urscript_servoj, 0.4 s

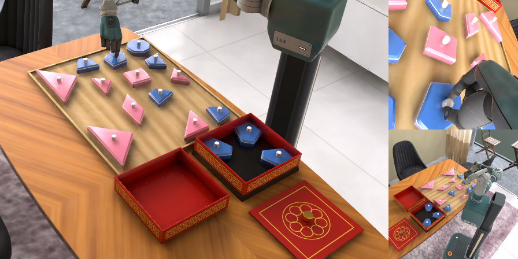R joints 89 110 -109 78 133 -69 -94, 264 -592 791, 0 -1 -100, 68 73 0, 3, tips 15 33 124, 16 58 125, 6 44 67, -10 40 59, -21 40 54. Torso joints 591. Base. Camera 1622 486 1909, -68 -35 -65, -53 84 9
servoj([1.5591, 1.9240, -1.9009, 1.3604, 2.3292, -1.1984, -1.6489])
rq_move(248)
set_thumb([0.015, 0.033, 0.124])
set_index([0.016, 0.058, 0.125])
set_middle([0.006, 0.044, 0.067])
set_ring([-0.010, 0.040, 0.059])
set_little([-0.021, 0.040, 0.054])
set_torso([0.591])
set_base([0.000, 0.000, 0.0000])

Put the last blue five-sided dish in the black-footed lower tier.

servoj([1.5417, 1.9422, -1.8109, 1.3834, 2.2973, -1.2585, -1.5875])
rq_move(255)
set_thumb([0.016, 0.042, 0.122])
set_index([0.018, 0.051, 0.122])
set_middle([0.006, 0.044, 0.064])
set_ring([-0.010, 0.041, 0.058])
set_little([-0.021, 0.041, 0.051])
set_base([0.000, 0.000, 0.0001])
